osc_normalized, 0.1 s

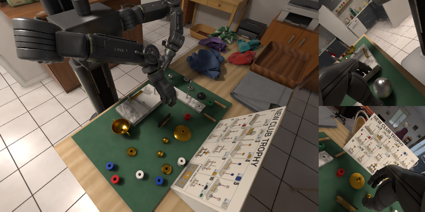R 547 6 178, 0 0 -100, 100 0 0, 29, tips 13 19 104, 20 60 105, 5 60 105, -8 33 55, -18 33 50. L 342 206 84, 0 0 -100, 0 100 0, 81, tips 13 10 103, 18 -89 104, 3 -90 105, -11 -90 102, -24 -88 86. Base. Camera 777 -321 657, -39 47 -79, 74 67 3

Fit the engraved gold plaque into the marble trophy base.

[-0.001, -0.007, -0.067, 0.000, 0.000, 0.000, 0.27, 0.000, 0.000, 0.000, 0.000, 0.000, 0.000, 0.000, 0.000, 0.000, 0.000, 0.000, 0.000, 0.000, 0.000, 0.000, 0.000, 0.000, 0.000, 0.000, 0.000, 0.000, -1.00, 0.000, 0.000, 0.000, 0.000, 0.000, 0.000, 0.000, 0.000, 0.000, 0.000, 0.000, 0.000, 0.000, 0.000, 0.000, 0.000, 0.000, 0.000]
